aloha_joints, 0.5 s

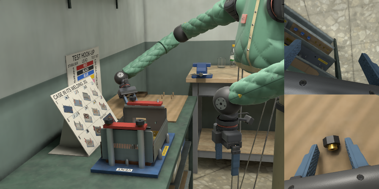R joints 42 69 -72 83 124 -73 65, 612 -529 39, -23 67 -71, 94 33 0, 49. L joints 84 83 -123 129 62 -61 53, 454 455 103, 0 0 -100, 0 100 0, 110. Torso joints 911. Base. Camera 871 1358 583, -16 -96 -24, -98 18 -4
[1.463, 1.454, -2.145, 2.245, 1.088, -1.065, 0.923, 1.00, 0.729, 1.213, -1.257, 1.444, 2.163, -1.272, 1.137, 0.45, 0.911, 0.000, 0.000, 0.000]

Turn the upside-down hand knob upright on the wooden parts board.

[1.463, 1.454, -2.145, 2.245, 1.088, -1.065, 0.923, 1.00, 0.758, 1.251, -1.228, 1.460, 2.172, -1.331, 1.157, 0.45, 0.911, 0.000, 0.000, 0.000]
